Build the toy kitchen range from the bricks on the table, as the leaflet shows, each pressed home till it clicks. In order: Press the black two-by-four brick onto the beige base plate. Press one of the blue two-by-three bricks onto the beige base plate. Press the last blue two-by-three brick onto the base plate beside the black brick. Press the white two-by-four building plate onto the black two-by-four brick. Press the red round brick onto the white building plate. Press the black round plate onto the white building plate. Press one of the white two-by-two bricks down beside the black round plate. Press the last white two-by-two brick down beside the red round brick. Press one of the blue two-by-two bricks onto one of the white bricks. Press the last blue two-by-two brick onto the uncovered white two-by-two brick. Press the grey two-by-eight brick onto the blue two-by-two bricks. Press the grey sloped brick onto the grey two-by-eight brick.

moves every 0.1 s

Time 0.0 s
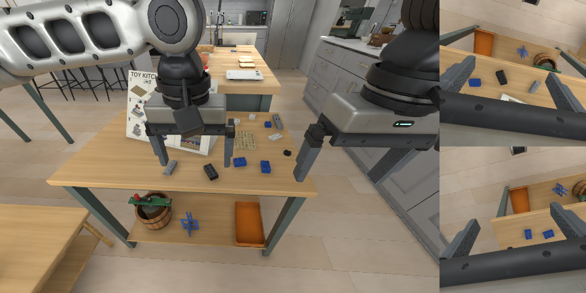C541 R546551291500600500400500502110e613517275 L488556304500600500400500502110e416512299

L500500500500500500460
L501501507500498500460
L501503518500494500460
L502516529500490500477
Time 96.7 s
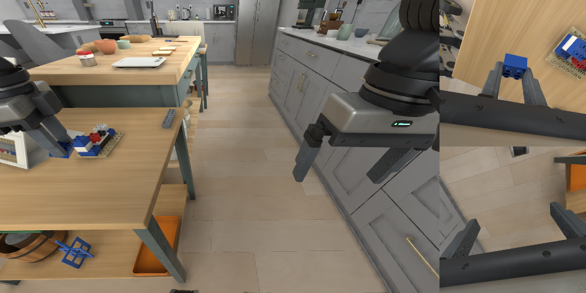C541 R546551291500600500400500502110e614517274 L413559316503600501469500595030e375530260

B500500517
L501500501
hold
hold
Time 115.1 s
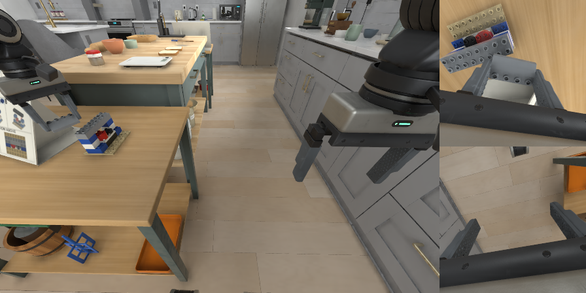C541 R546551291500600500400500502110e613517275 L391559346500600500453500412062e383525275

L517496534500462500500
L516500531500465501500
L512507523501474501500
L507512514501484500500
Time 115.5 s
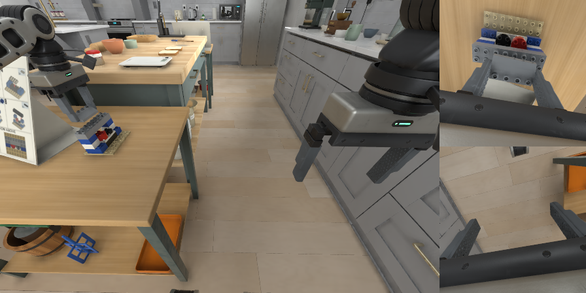C541 R546551291500600500400500502110e613516275 L396560358500600500495500400062e394523287

L502510506501493500500
L501504502500498500500
hold
hold
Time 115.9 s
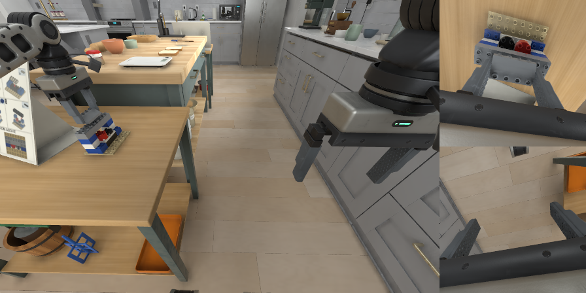C541 R546551291500600500400500502110e613516275 L397562359500600500499500400062e395524288

L499503500
L499506500
L499507500
L500506500500499500500
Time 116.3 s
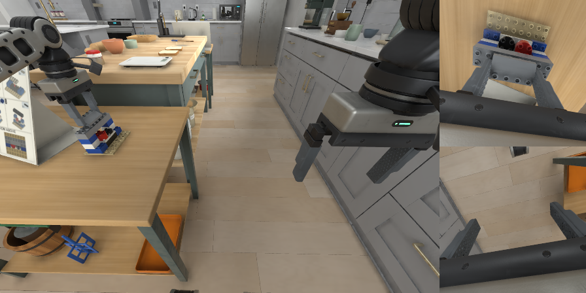C541 R546551291500600500400500502110e613516275 L397564359500600500499500400062e395525288

L500506500
L500508500
L500511500
L500515500
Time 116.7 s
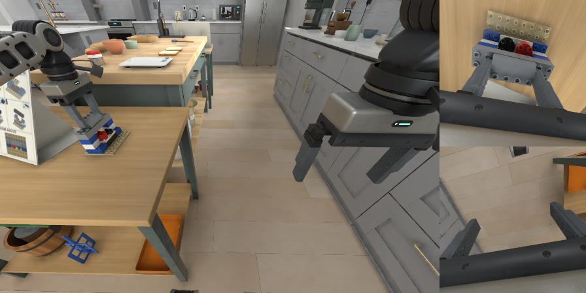C541 R546551291500600500400500502110e613517276 L397566359500600501500501400062e394526288

L500515500
hold
hold
L500516500
L500518500
L500519500
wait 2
L500509500
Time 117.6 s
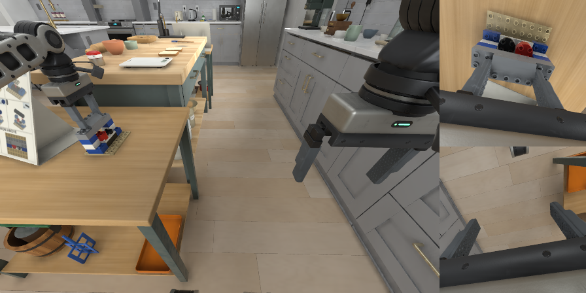C541 R546551291500600500400500502110e613517276 L396566359500600501500501400062e394527289

L500502500499500500514
L500500500
hold
hold
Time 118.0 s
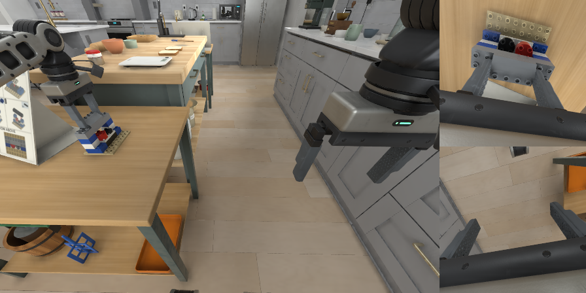C541 R546550291500600500400500502110e613516275 L397566359500600500500500400062e395526288

hold
hold
L500500500
hold
L500498500
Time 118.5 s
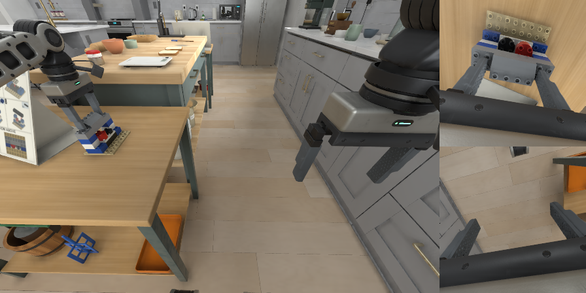C541 R546551291500600500400500502110e613516275 L397566359500600500500500400076e395526288

L500489500e502491502
L499480500500500500460
L497483500500500500460
L495493499500500500460
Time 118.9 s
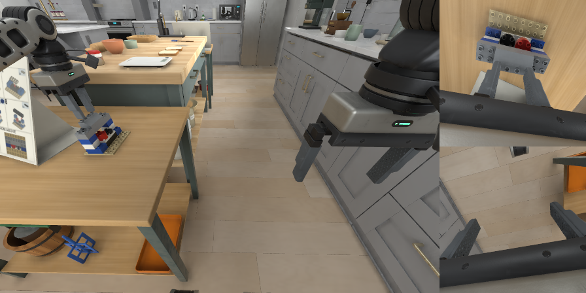C541 R546551291500600500400500502110e613517275 L396560359500600500500500400035e396523289

L496499499500500500471
hold
L499501500
L499503500
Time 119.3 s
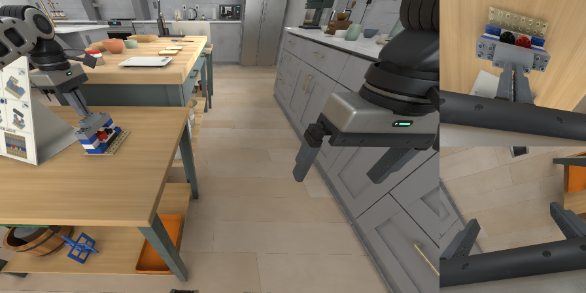C541 R546551291500600500400500502110e613517275 L395560358500600500500500400004e395523288

L500507500
L500509500
L500511500
L500513500
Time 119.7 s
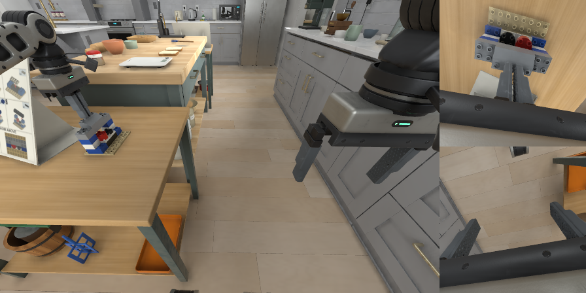C541 R546551291500600500400500502110e613517276 L395562359500600501500501400004e395524288

L500514500
hold
hold
L500508500
L500502500
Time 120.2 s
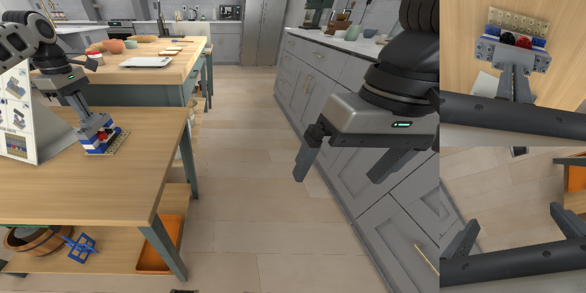C541 R546551291500600500400500502110e613517275 L395561358500600500500500400004e395524288

L500501500
L500500500
hold
L500498500
L500488500
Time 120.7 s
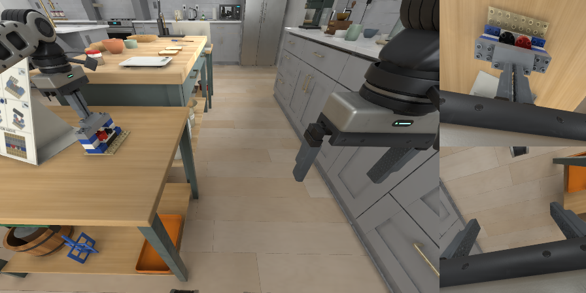C541 R546551291500600500400500502110e613516275 L395561358500600500500500400004e395524288

L501477498500500500512
L505467490
L508463480
L509462474e486483482
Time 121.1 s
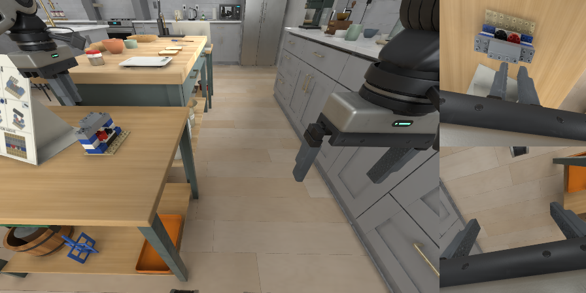C541 R546551291500600500400500502110e613517275 L397547353500600500500500400016e394519287

L509466474e488479482
L508474479e492481485
L506483485e495486489
L503492492
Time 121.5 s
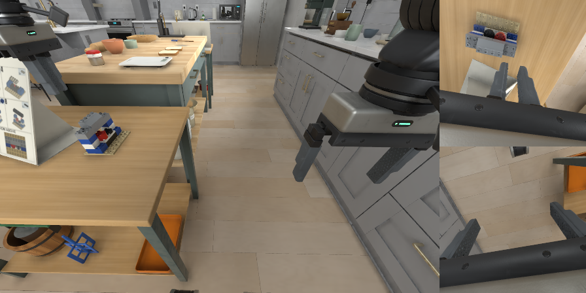C541 R546551291500600500400500502110e613517275 L400537345500600500500500400016e390512280

L501497497
hold
hold
L500500500500501500540
L500501500500500500540
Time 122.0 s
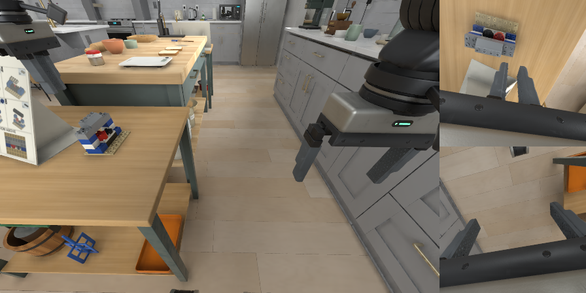C541 R546551291500600500400500502110e613517275 L401536344500600500500500400028e390511279

L500501500500500500540
L500500500500500500523
hold
L500500500
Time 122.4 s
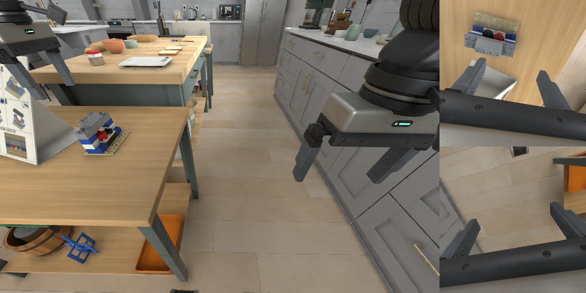C541 R546551291500600500400500502110e613517275 L401537344500600500500500400079e390511279

hold
hold
hold
hold
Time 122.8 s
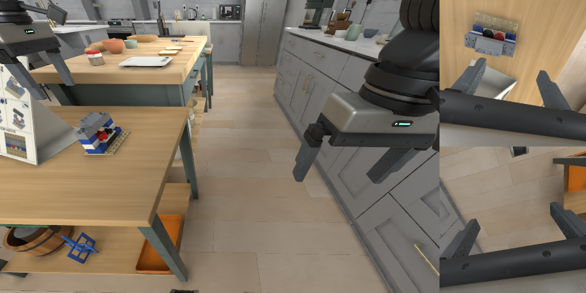C541 R546551291500600500400500502110e613517275 L401537344500600500500500400079e390511279

hold
hold
hold
hold
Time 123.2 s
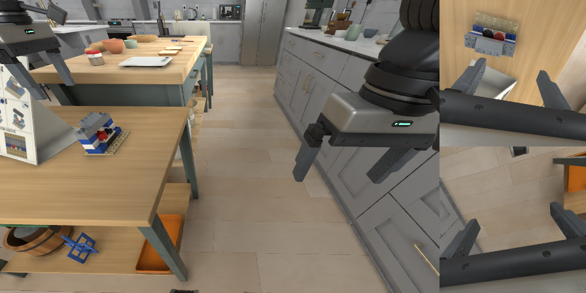C541 R546551291500600500400500502110e613517275 L401537344500600500500500400079e390511279

done
